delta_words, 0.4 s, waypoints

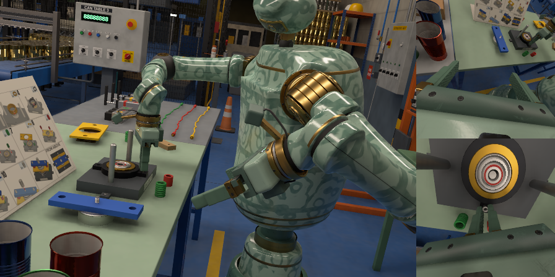R -133 409 1173, 0 100 0, -32 0 95, 11. L 50 255 673, -67 59 45, 47 -14 87, 110. Base. Camera 470, 3 25 97, 99 -13 0

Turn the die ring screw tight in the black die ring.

R left 2 near 1 cw 50 tipleft 1 close 3 L right 0 B500500500
